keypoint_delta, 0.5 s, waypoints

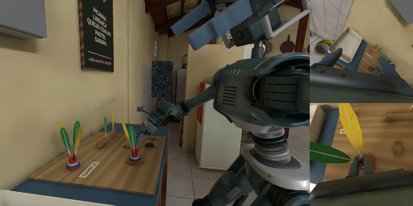R -83 301 690, -63 76 -15, -15 7 99, 14. L 48 -71 266, -81 57 14, -9 -36 93, 110. Base. Camera 396, 0 16 99, 100 -3 0

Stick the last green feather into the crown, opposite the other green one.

R512496536490499516500499535 L500500500 B500500500
